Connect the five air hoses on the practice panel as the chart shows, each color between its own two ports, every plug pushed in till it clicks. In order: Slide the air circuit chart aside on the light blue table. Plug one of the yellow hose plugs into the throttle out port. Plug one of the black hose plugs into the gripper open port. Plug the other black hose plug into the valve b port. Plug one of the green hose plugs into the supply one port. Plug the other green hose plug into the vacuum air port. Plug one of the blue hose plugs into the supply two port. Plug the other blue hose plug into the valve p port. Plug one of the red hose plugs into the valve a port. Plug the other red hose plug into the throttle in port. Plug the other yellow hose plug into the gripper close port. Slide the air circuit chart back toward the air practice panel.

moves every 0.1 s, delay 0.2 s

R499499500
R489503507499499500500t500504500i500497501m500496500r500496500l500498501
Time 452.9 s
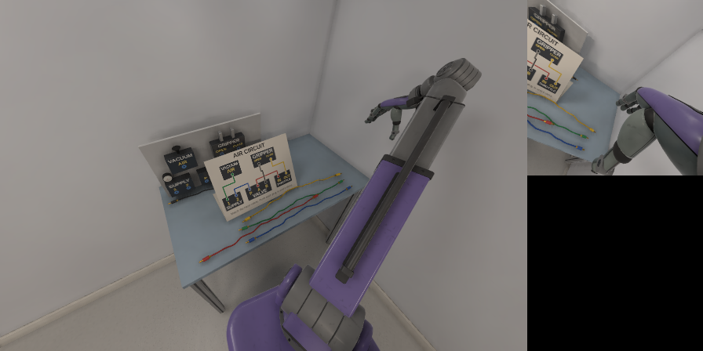C546 R606590396500600500464500593093t515490622i521603619m504605623r487605619l472601598e606553355

R472508519497498500500t500507500i500494502m500493500r500493500l500495503
R458513528495497500500t500510500i500491503m500490500r500490500l500493504
R453513529495497500500t500511500i500490503m500489500r500489500l500494503
R452513527495497500500t500511500i500489502m500489500r500489500l501493503
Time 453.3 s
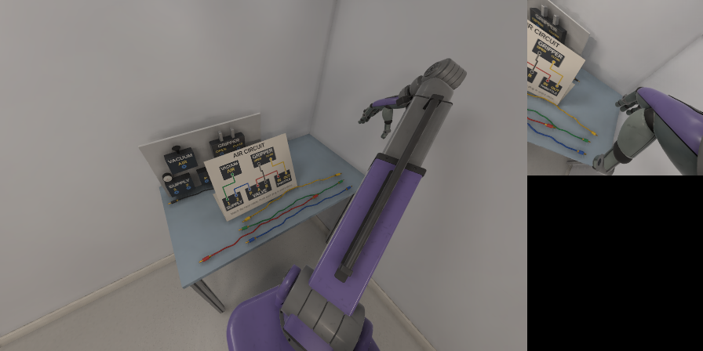C546 R599592401500600497462503593090t515495622i521600620m504600623r488600620l472598600e602554359

R452513524496497500500t500512500i500489501m500488500r500489500l501492503
R450514523496497500500t500510500i500489501m500488500r500489500l500491503
R450513521496497500500t500508500m500495500r500496500l500491503
R448512520496496500500t500505500m500496500r500496500l500498501
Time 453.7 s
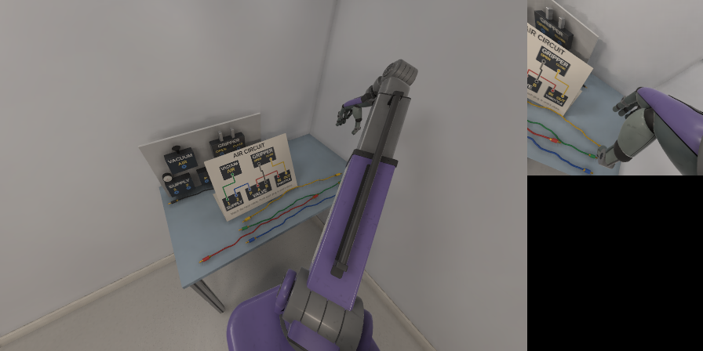C546 R578599412501599489458510590060t515510622i521584623m504585623r488585620l472588605e583558374

R449512517497496499500t500499500i500497500m500499500r500498500l500498501
R447513515497497499500t501513498i499489499m500494499l500498500
R447513513497497499500t500497500i500500499m500499500
R447512511497497499500t500499500i500502500
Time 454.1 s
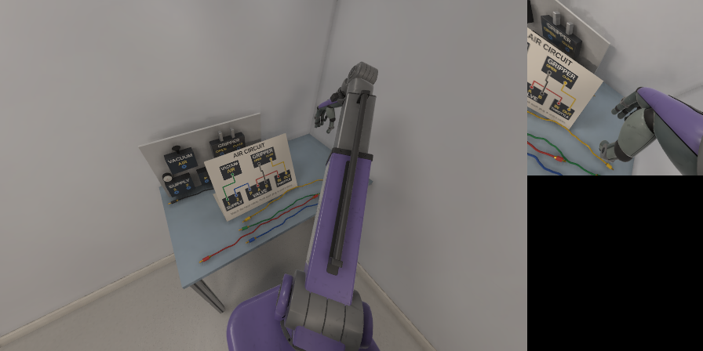C546 R560604419503599484454515587052t515514622i521580623m504581623r488582620l472584606e570561382

R447513509497497498500t499495500l501498501
R447513507497497498500
R445512506497496498500
R446511503498497498500l500501500
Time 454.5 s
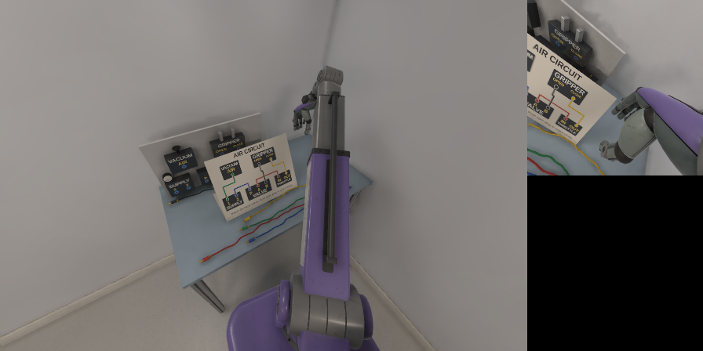C546 R539609423506598479451521585051t515514622i521580623m504580623r488581620l473581606e551564389

R446512501498497498500
R446513499498497498500
R446512498498496498500
R446511495498496498500
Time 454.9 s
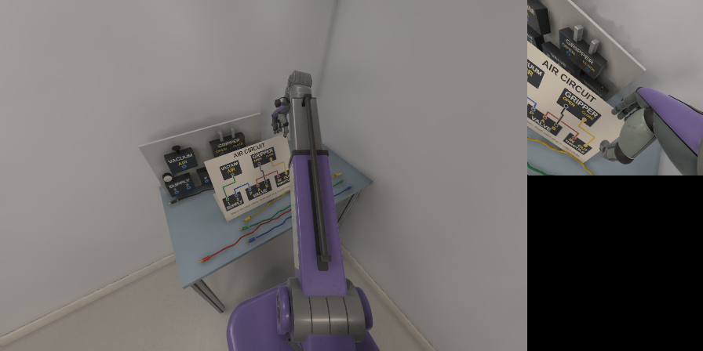C546 R517614425511596476448526581051t515515622i521580623m504580623r488581620l473581606e532568393

R446512493499497497500
R448512491499497497500
R450511490499497497500
R462508492
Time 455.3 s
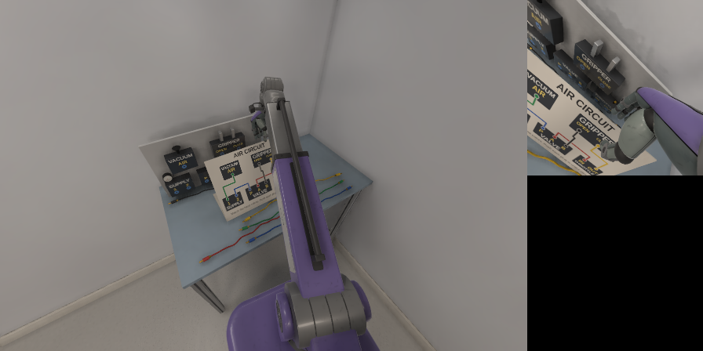C546 R495620423516595474446531578051t515515622i521580623m504580623r488581620l473582606e512572393

R480504495500499500500
R493501497
hold
hold
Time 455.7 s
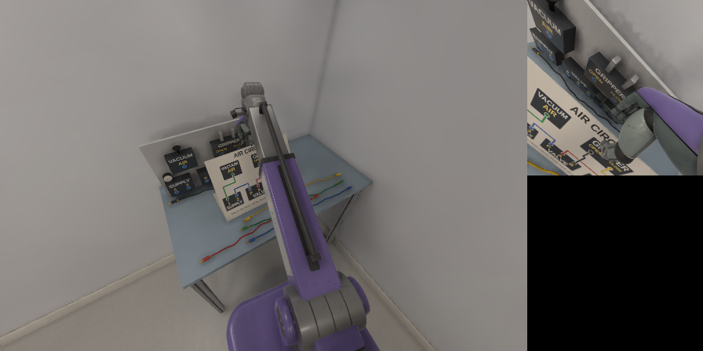C546 R482623421519595474444533576051t515515622i521580623m504580623r488581620l473582606e497574392

hold
hold
hold
R502498499
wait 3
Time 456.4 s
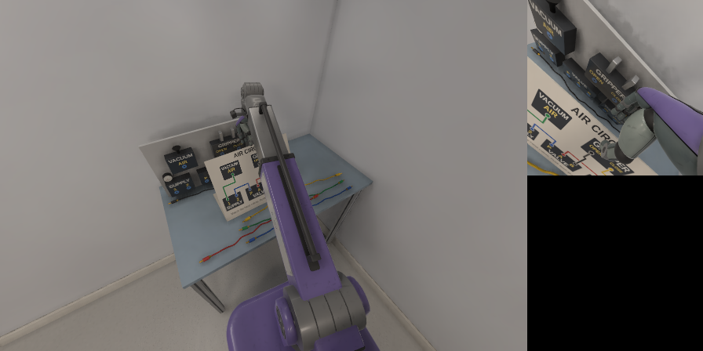C546 R482622421519595474444532577051t515515622i521580623m504580623r488581620l473582606e497574392

R504507497m500498500r500498500l500498500
R507515495500499500500t500504501i500496500m500495500r500494500l500495501
R508519494t500508501i500493500m500495500r500491500
R507519494t500510500i500490500m500495500r500495500l500494501
R507519494i500496500m500495500r500495500l500497500
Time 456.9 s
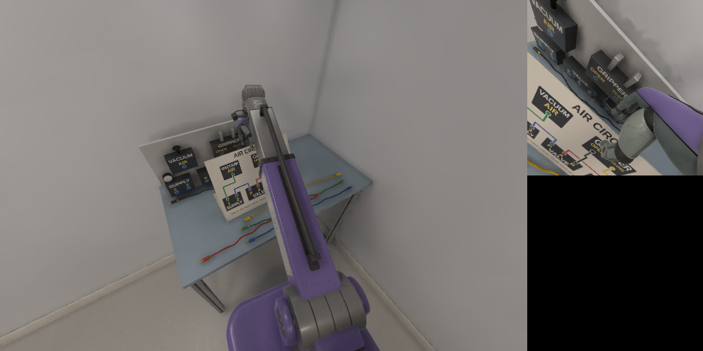C546 R483625420519595474444532576049t515515622i521580623m504578623r488579620l473580607e498577391

R507518494t500500499i500496500m500495500l500496500
R505511496t500501500
Rt500501500i500496500m500499500
Rt501509498i500494499m500499499
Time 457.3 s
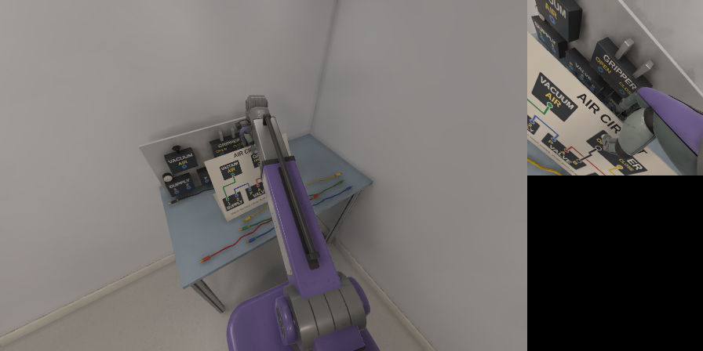C546 R485633418519595474444532576033t515524622i521572623m504572623r488572620l473574607e501584388

Rt500501500i500498500m500498500r500498500l500498500
Rt500503500i500497500m500495500r500494500l500495500
Rt500501501i500497500r500494500l500492500
Ri500494499m500495500r500494500
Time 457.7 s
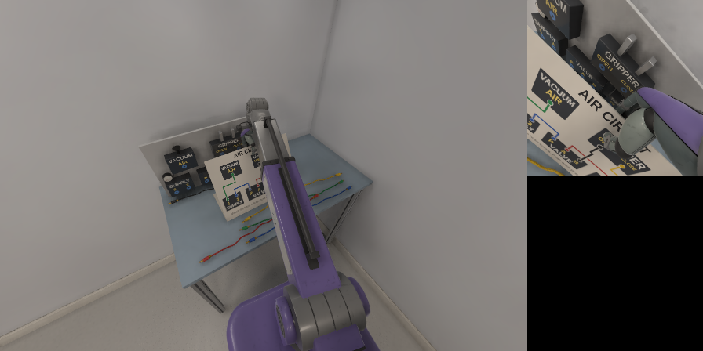C546 R486634417519595474444532576026t515528621i521567623m504569623r488570620l473572607e501585388

Rt500503500i500494499m500495500r500494500l500494500
Rt500504500m500495500r500494500
Rt500504500m500495500r500494500l500497500
Rt500504500m500495500r500494500l500497500
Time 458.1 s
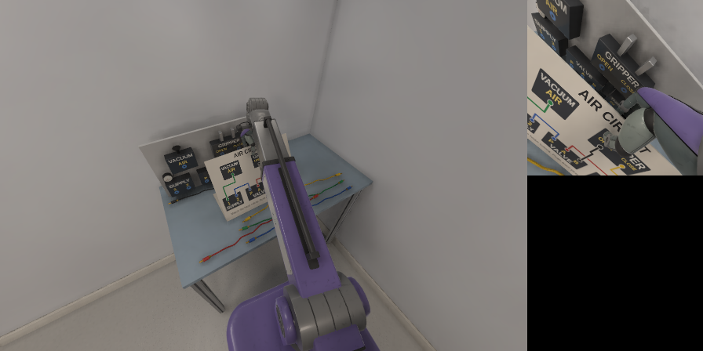C546 R486634417519595474444532576019t515529622i521562622m504564623r488563620l473564607e501585388

Rt500504500m500495500r500494500
Rt500504500m500495500r500494500l500498500
Rt500504500m500495500l500498500
Rt500504500m500495500l500498500
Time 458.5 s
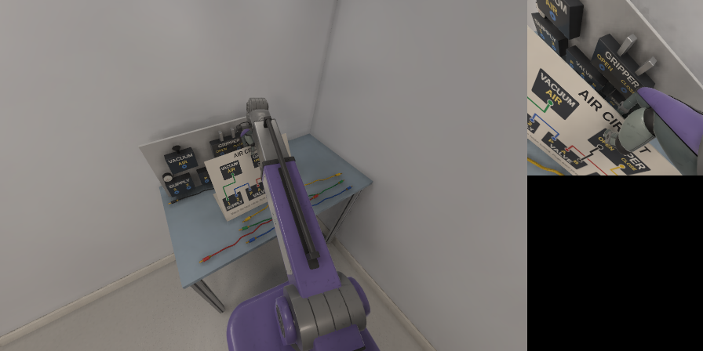C546 R486634417519595474444532576009t515534622i521560622m504557623r488555620l473560607e501585388

Rt500504500l500498500
Rt500501500i500504501m500499500r500501499l500497500
Rt501515494i500496499m500496498l500497500
Rt504529484i499486496m501492495
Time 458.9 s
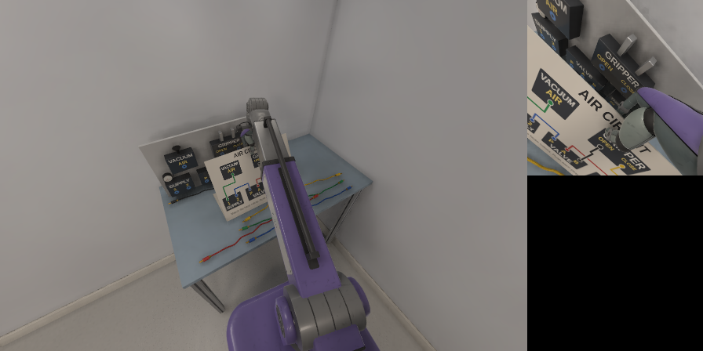C546 R486634417519595474444532576004t515537622i521560622m504552623r488552620l473558607e501585388

Rt506538475i499479492m501488493
Rt505533478m501486492r501494497
Rt505534478i500482493m500483491r501493497l500497499
Rt505533479i500483493m500482491l501497499
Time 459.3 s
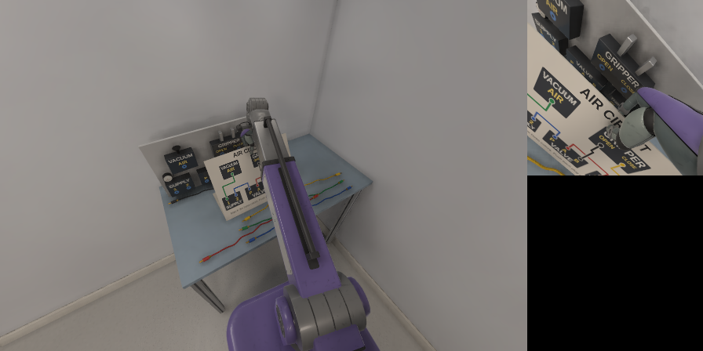C546 R486634417519595474444532576000t516542620i520556621m505553623r487554619l472556607e501585388

hold
Rt506534478i503483493r501495498l500503501
hold
R502497496
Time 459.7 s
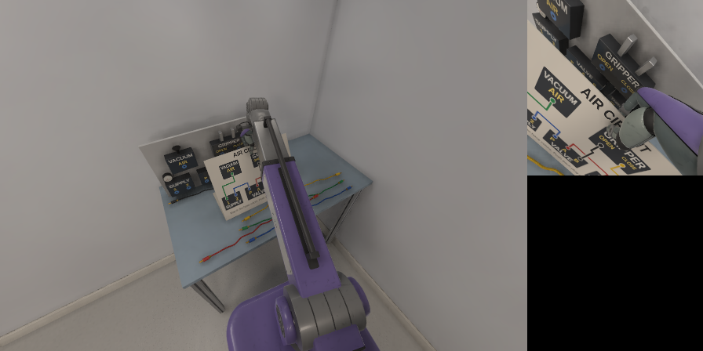C546 R486634417519595474443533576000t516542620i518555621m504553623r488552619l473554607e501585388

R506492489
R510487483t504534478i499484493l501498500
R512484481
R512482482
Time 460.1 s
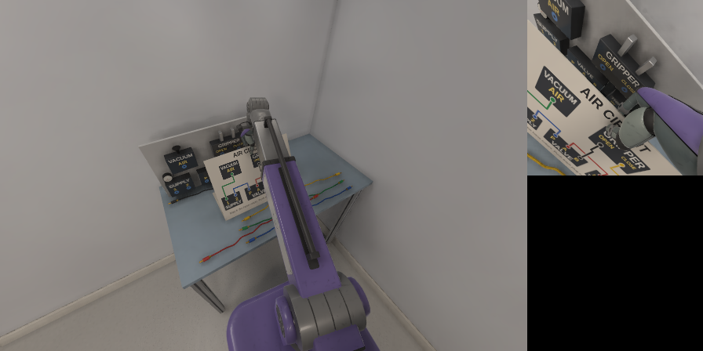C546 R487633416519595474443533576000t517542620i521555621m504552623r488552619l472557608e502584386

R511478483t504533479i502482493l500499500
R509472487i503481492m502483490r500499500l500499500
R506468491
R503470494t502531480i502479492m502485491l500499500
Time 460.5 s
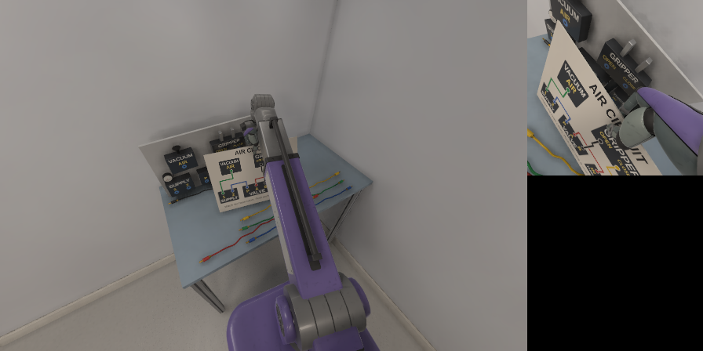C546 R491627409519595474443532576000t517544620i517556621m504552623r489548617l473555607e506579379

R502481497
hold
Rt500532479i499481492m502487492r500499500l500499500
hold
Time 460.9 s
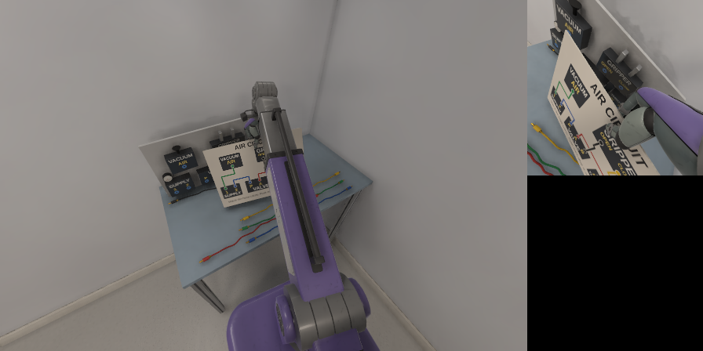C546 R492616406519595474444532576000t519543620i521556621m503550622r488548617l473554607e507570377

Rt500533479i498484493m502485491
R508499507499495500500
R517501517499488502500
R524502524499483503500t498532479i498482492r500498499l500499500
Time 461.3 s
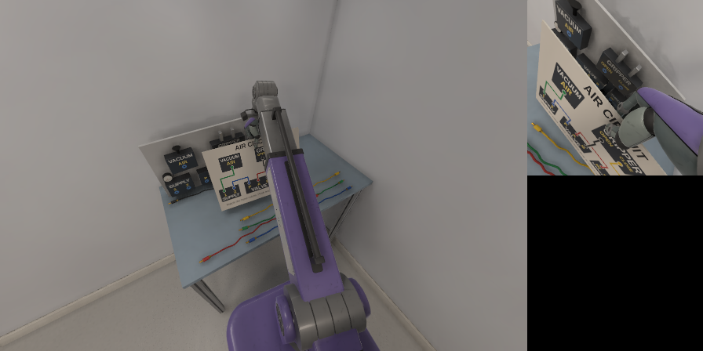C546 R492616406519595474444532576000t519542621i523556621m504551623r488548618l473553607e507570377

R526502525499482503500
R526501524499483503500
R525501523498483503500t499531481i502479492l500499500
R517501516499488502500
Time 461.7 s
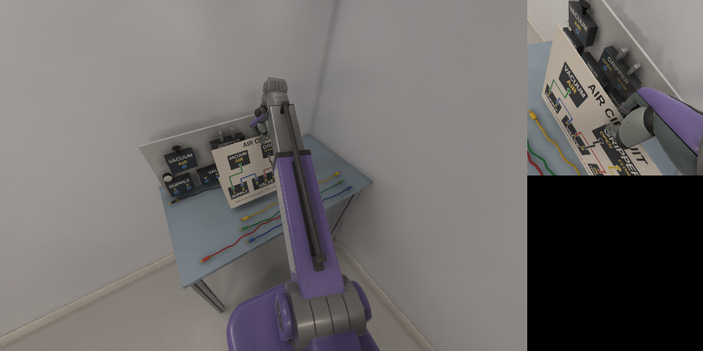C546 R502618415521595477427531560000t517544620i517557621m504550622r488547617l473552607e518571391

R508500507t498530481i502477490
Rt496531480i499479492m501487493l500499500
Rt497533479i498483493m501485492
hold
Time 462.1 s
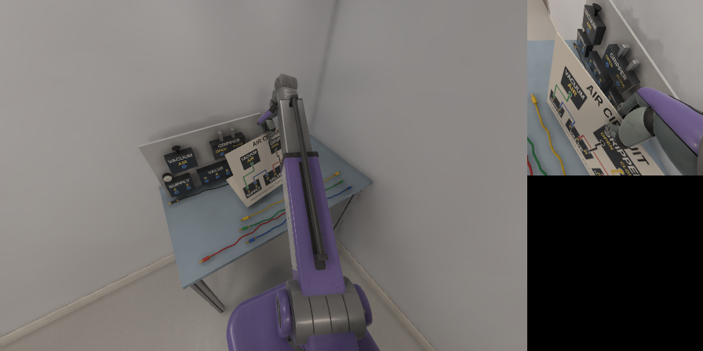C546 R507618421522595479418530549000t519542621i522555621m504550622r488547617l473551606e522571397

Rt497532479i499481492m501484490l500501500
hold
Ri498482492 B501495500
Ri496483493m501485491l500499500 B502485500
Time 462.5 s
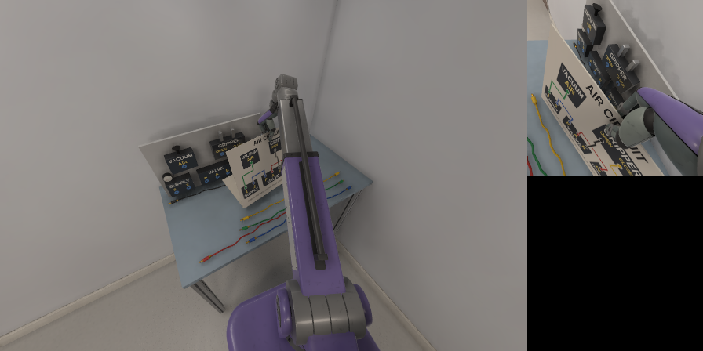C546 R507618421522595479419530550000t518543621i523556621m505551623r488547617l473551606e522571397

B503473500
Rt497531480i501480492r500499500 B505462500
B506452500
Ri498481492l499501500 B507444500
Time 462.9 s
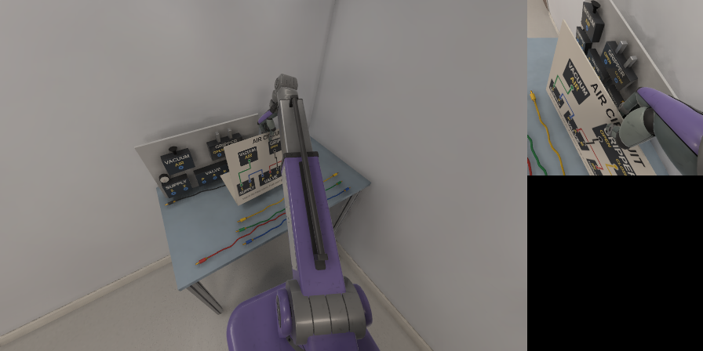C546 R508618421522595479419530550000t518543621i521557622m504551623r488547617l473551606e523571398

Ri497482493r501497499 B508439500
B509437500
Rt497530481i502479491m502484490r500498499l500501500 B508436500
B508436500
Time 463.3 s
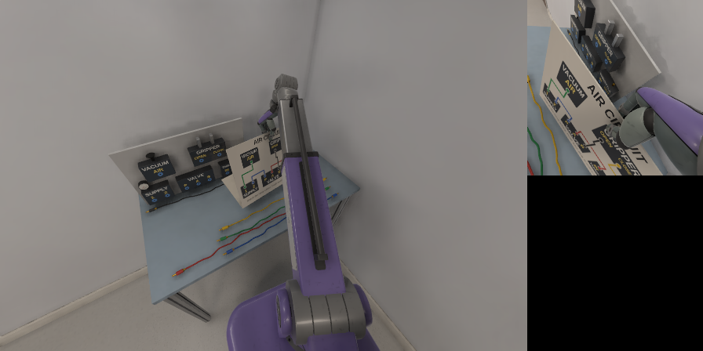C546 R507618421522595479418530550000t516543621i517556621m503551623r488547618l473551606e522571397

B508441500
Rt495531481i498481492m501486492 B507447500
Ri498483493m501485491r501498499l500499500 B505457500
B504468500
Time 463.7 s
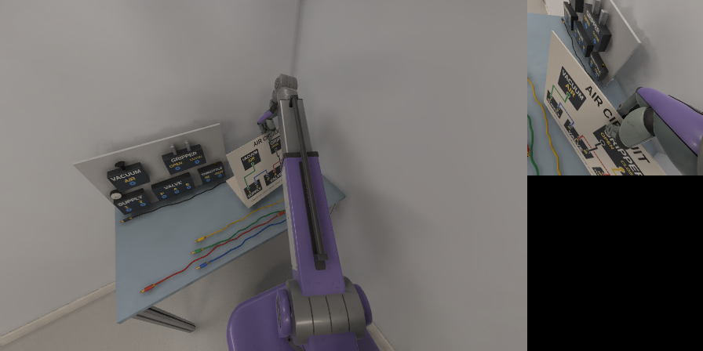C546 R507618421522595479419530550000t518542621i522556621m505550623r488547617l473552607e522571397

Rt495533479i493488495r501495498 B503480500
Ri492491497r501493497 B501491500
Ri493489496l500501500
Rt498533480i497484493
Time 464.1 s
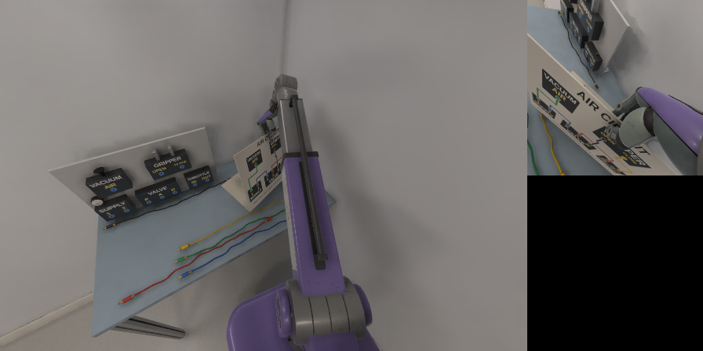C546 R507618421522595479418530550000t516540622i527554621m504551623r488549619l473551606e521571397

Rt498532481i498480492r501498499
hold
hold
hold
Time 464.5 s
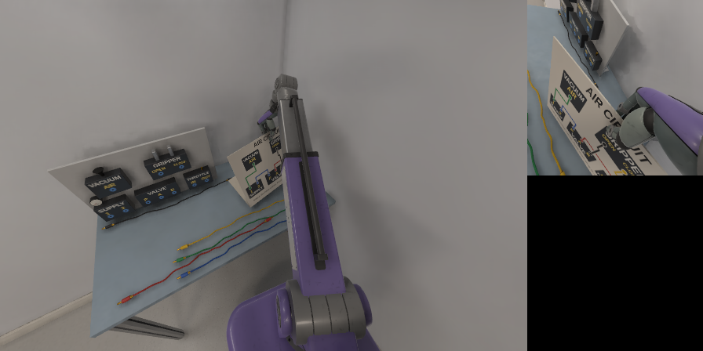C546 R507618421522595479419530550000t515542621i522557622m504550622r488545617l473552607e522571397

R495504499
R492509499i501479492r500497499l500499500
R495512502
R502512506
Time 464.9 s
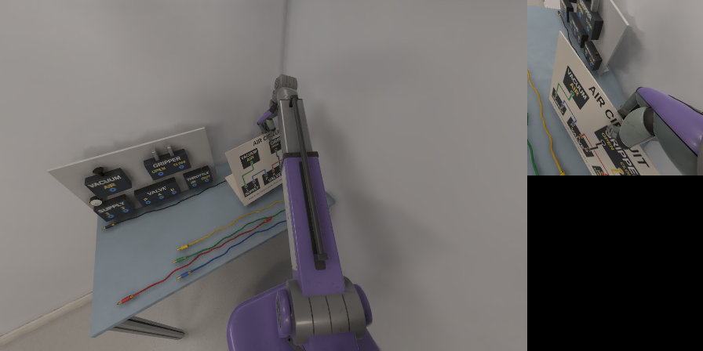C546 R506619421522595479418530550000t515542621i518557621m504550623r489545617l473552607e522572397

R508512510t497532480i498482493r500500499
R510511511t498534479i498486494r501498498l500501500
R508510512r501496498
R504510513t498535478i495489495r502493497
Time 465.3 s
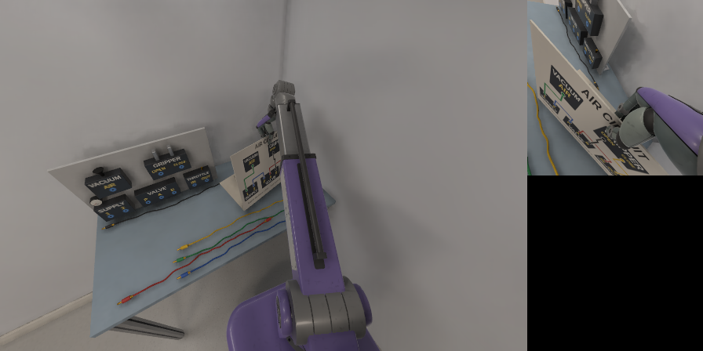C546 R506625423522595479418530549000t515540622i523553621m504550623r488547618l473551606e522577399

R497509514i496487495
R493509515t498534479i496485493l500499500
R490508514
R490507513t499532481i499482493
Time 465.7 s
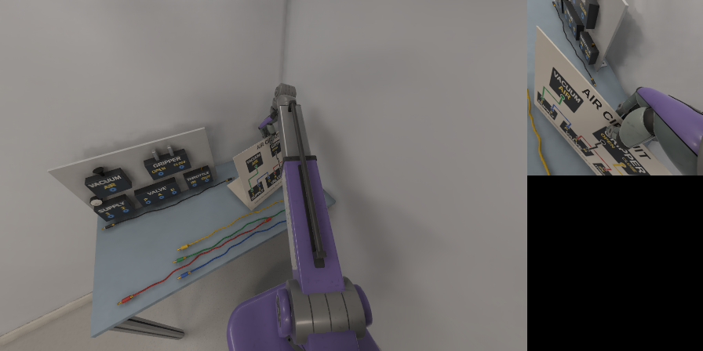C546 R508629429522595479418530549000t515541622i523555621m504551623r489548618l473552607e523580405

R489507513
R490506512
R494504508i503481492r500493496l500501500
hold
